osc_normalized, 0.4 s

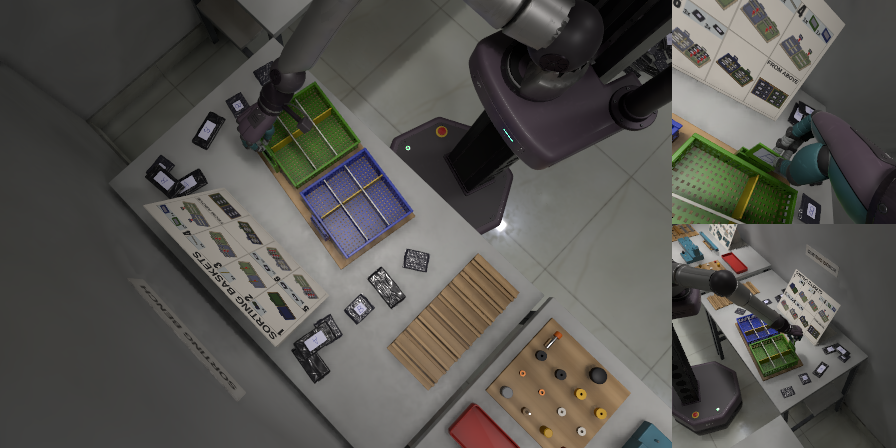R 600 -213 893, 1 0 -100, 99 15 1, 0, tips 15 39 124, 24 52 125, 6 52 125, -10 42 56, -22 42 51. Base. Camera 607 217 1972, -7 -15 -99, -89 45 0

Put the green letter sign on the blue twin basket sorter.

[0.002, 0.017, -0.006, -0.042, -0.023, -0.014, 1.00, 0.000, 0.000, 0.000, 0.000, 0.000, 0.000, 0.000, 0.000, 0.000, 0.000, 0.000, 0.000, 0.000, 0.000, 0.000, 0.000, 0.000, 0.000]
